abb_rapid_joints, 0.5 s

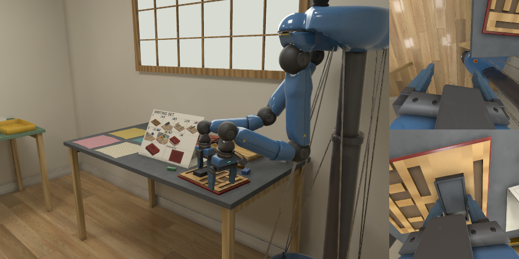R joints -32 30 58 0 -89 -36, 526 65 36, 0 -1 -100, 93 -37 0, 58. L joints 43 -12 128 9 -113 -67, 304 377 124, 14 -8 -99, -47 -88 1, 94. Torso joints 738. Base. Camera -161 1503 654, 45 -86 -25, -89 -46 -2
T_ROB_R: MoveAbsJ [-32.3,29.9,58.4,-0.4,-88.8,-35.7], vmax, fine, tool0;
T_ROB_R: g_MoveTo 57.9;
T_ROB_L: MoveAbsJ [42.6,-11.8,127.6,9.5,-112.8,-66.8], vmax, fine, tool0;
T_ROB_L: g_MoveTo 94.0;
Set_torso [738.1];
Set_base [0.0,0.0,0.0];

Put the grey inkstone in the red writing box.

T_ROB_R: MoveAbsJ [-32.2,29.4,59.8,0.0,-89.2,-35.9], vmax, fine, tool0;
T_ROB_R: g_MoveTo 47.8;
Set_base [-0.1,-0.2,0.0];
